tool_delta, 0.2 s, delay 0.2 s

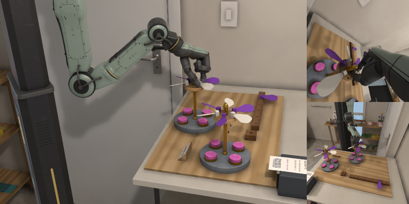R 142 568 1386, 24 94 -24, 83 -7 55, 0, tips 19 43 148, 22 69 150, 8 54 76, -13 52 68. Base. Camera 1622, -3 42 91, 100 6 0

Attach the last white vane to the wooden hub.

R500502500498501495500t501510497i502490496m500499501r500500500 B500500500
